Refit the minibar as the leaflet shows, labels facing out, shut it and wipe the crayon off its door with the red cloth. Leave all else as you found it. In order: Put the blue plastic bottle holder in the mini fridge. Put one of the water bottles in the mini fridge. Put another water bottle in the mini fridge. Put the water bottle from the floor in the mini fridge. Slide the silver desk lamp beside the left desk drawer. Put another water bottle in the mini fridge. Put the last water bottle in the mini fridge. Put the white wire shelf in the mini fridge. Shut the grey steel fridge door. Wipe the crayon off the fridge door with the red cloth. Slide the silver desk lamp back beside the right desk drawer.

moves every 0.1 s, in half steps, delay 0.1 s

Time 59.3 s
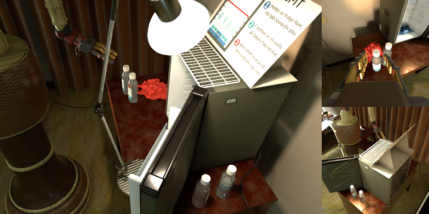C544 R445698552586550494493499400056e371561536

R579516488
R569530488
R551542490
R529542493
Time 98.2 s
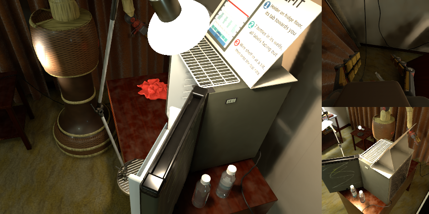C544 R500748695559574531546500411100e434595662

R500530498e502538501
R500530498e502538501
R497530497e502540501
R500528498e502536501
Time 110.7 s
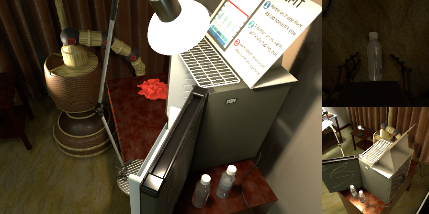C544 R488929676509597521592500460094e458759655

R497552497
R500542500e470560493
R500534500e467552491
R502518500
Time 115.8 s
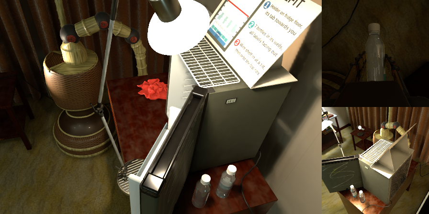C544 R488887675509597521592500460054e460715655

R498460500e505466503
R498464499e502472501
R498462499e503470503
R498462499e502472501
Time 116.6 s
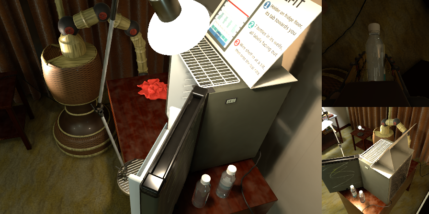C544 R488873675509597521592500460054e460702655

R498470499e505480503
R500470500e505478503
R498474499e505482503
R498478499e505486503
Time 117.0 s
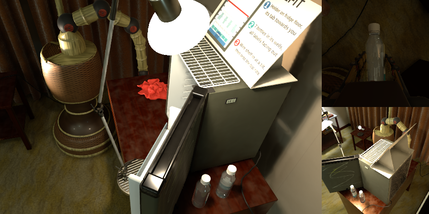C544 R488869676509597521592500460054e460697655

R498478499e505488503
R500478500e505486503
R500478500e505486503
R498482499e505490503
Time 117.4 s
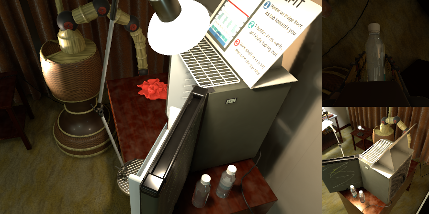C544 R488865676509597521592500460054e460694655

R498480499e504490501
R498480499e505488503
R498480499e505490503
R498482499e505490503
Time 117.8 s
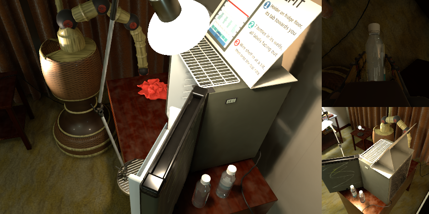C544 R488862676509597521592500460054e460691655

R498484499e505492503
R500484498e505492503
R496486499e505496503
R498486499e505494503
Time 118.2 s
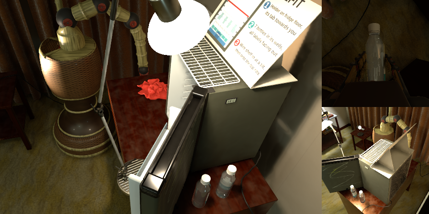C544 R488861675509597521592500460054e460690655

R498486499e505496503
R498486499e505496503
R500486500
Re505498503
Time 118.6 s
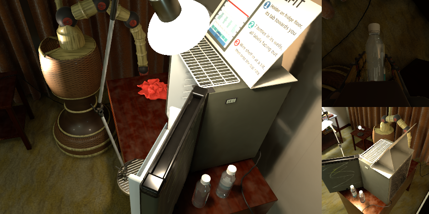C544 R488859676509597521592500460054e460688655

R496490499e505498503
R498488499e505496503
hold
hold
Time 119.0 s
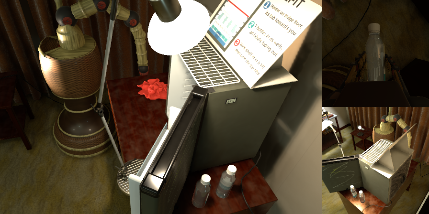C544 R488858676509597521592500460054e460687655

hold
hold
R498492499e505502503
R498490499e505498503
hold
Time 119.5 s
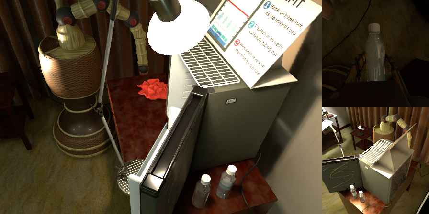C544 R488858676509597521592500460054e460687655

hold
hold
hold
hold
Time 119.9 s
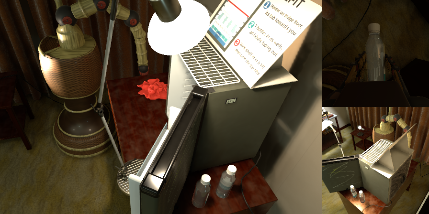C544 R488857676509597521592500460054e460686655

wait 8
R497480488503508497500
R497462478507516496500
R497442468511526493500
R497432462515530492500
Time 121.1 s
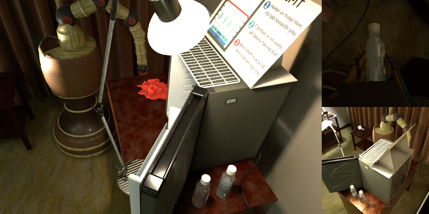C544 R488853673513596523588500453054e456681650

R496426458514534491500
R498422457514534491500
R498422457514536489500
R498420457513536487500
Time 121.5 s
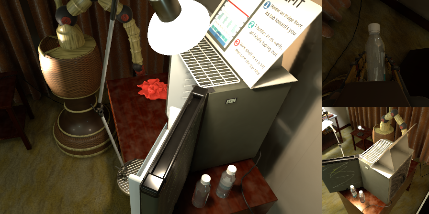C544 R488838665526592528575500433054e446669640

R496420458511536487500
R499418459511534487500
R499420459509534486500
R499418459509534484500
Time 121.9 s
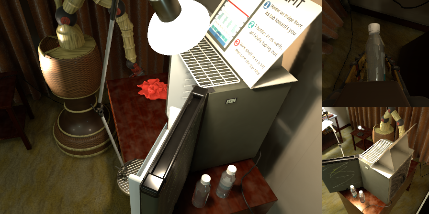C544 R488822656542587528555500417054e437657634

R499418459509536484500
R499418459508536482500
R501418459506536482500
R501420459504534481500
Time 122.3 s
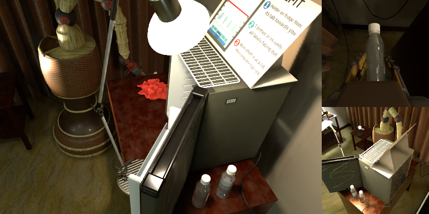C544 R488807649556580521535500406054e429649632

R503420460502534481500
R501422459502536481500
R503422458501536479500
R503422458501534479500
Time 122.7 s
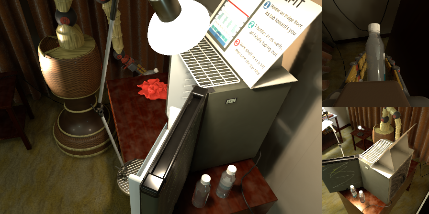C544 R488789639571570506508500400054e420637633

R501422459499534478500
R499422459497534478500
R496422458495536479500
R496418458495536479500
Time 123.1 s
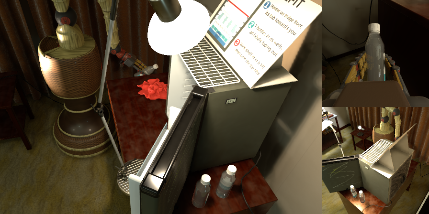C544 R488776631579560490487500401054e415631636

R490418457493534479500
R488416458491534479500
R486416456491534479500
R483416455491534479500
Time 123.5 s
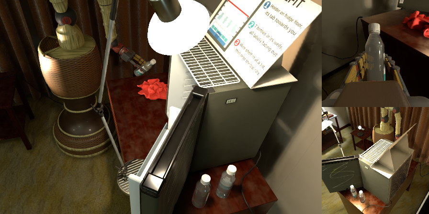C544 R486760622582548468464499407054e410624640

R477416452489534480500
R475418453487534478500
R472422451485534481500
R469428448483534481500
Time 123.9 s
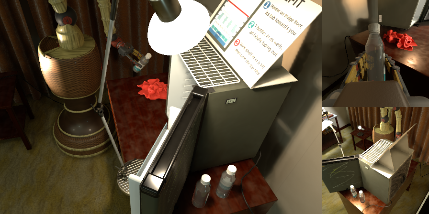C544 R480742611576532443440500420054e406617643

R466434444483534481500
R464442443482534484500
R464452441480534484500
R465460438480534484500
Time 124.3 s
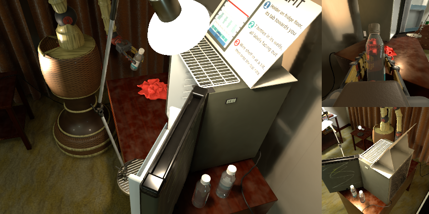C544 R473729600563516424423499436054e407617643

R464474434480534486500
R464484432479534489500
R463496431479532489500
R465504428477532491500
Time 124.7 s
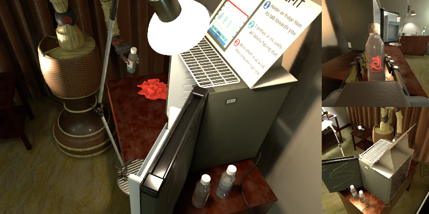C544 R465725586543499410410499457054e414625641

R466512426478532493500
R469516429480528492500
R474516442482522494500
R480514459487516497500
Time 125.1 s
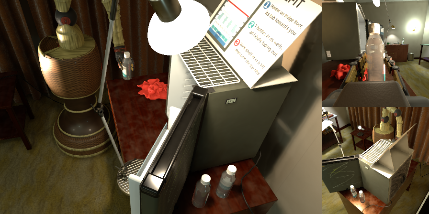C544 R459728572522483404403499478054e424638635

R491508479
hold
R500496500500500500500
hold
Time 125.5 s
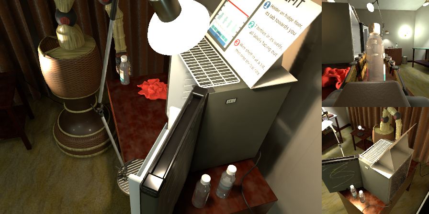C544 R457730568517479404402499483054e426641633

R500500500
R500510498
R500518498e519522504
R498524499e528524504
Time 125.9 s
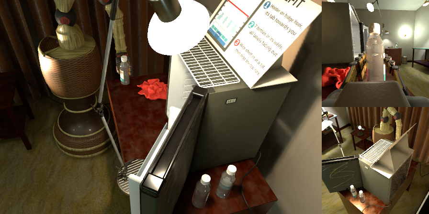C544 R457731568517479404401499483054e428644633

R498522500e530520503
R498512500e519512502
R498506499502500500500e508504500
Re502500501
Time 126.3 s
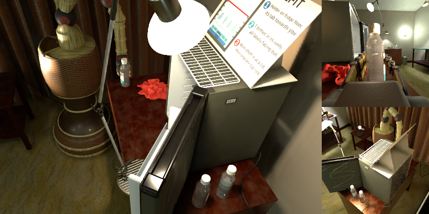C544 R457735568517478404401499483054e432646633

hold
R500504498
R500502498
R500500498504500499535
hold
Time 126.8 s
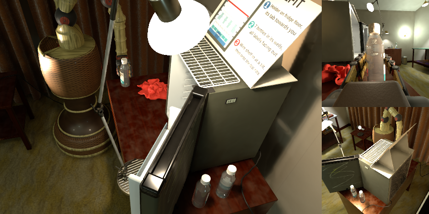C544 R457735568517478404401499483054e432646633

R500500498502500500500e505500503
Re507500503
hold
hold
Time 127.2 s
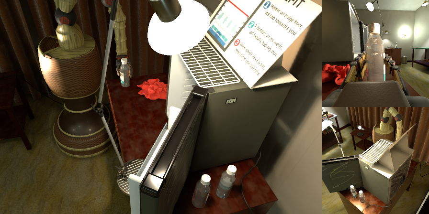C544 R457735568516478404401499483057e432646633

hold
hold
R498496500
hold
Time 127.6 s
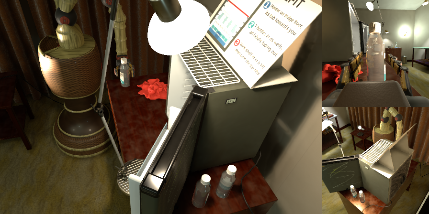C544 R457735568516479404401499483089e432646633

R497496503
R493496522
R491494547
R487492575
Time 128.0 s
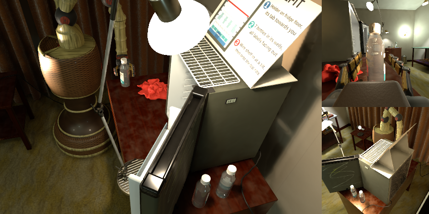C544 R456735571517479404401499483090e431645638

R485490594500498500500
R493486600504492501500
R508484597509484502500
R527482588515478503500
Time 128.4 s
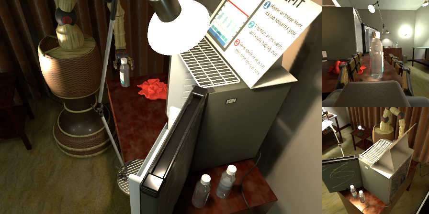C544 R455733590521481404402499479090e425641653

R537480580517472504500
R544480574518468506500
R544480574518466508500
R544480576518466508500
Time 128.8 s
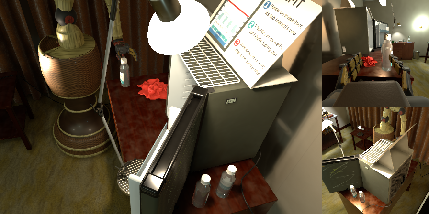C544 R462729607541493409409499459090e416630660

R542480576518466508500
R542480576517468510500
R542480576517468512500
R545480578515466513500
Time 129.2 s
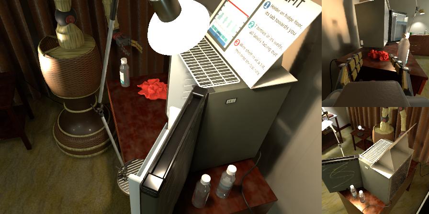C544 R471726623561507421421499439090e407618661

R542480576515466513500
R542478576513466513500
R542478576514466515500
R542480576514466515500
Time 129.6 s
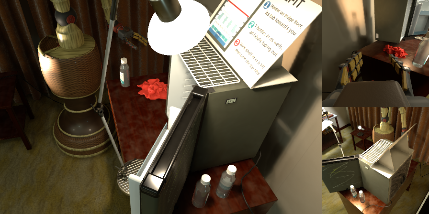C544 R480722639576521439438499422090e400608658

R541480579512466516500
R541480579510466516500
R541480579510466518500
R541478579510466518500
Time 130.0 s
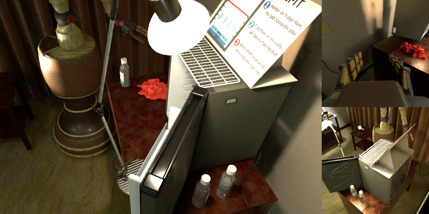C544 R489718656585534460458499409090e396599653

R540478577508466519500
R538478575506466519500
R537480569506468519500
R530482557506474515500
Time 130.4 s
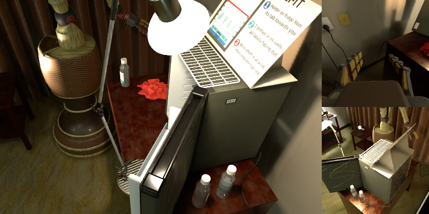C544 R496715670587545479477499403090e394594650

R522486540502482510500
R511492520501490506500
hold
hold
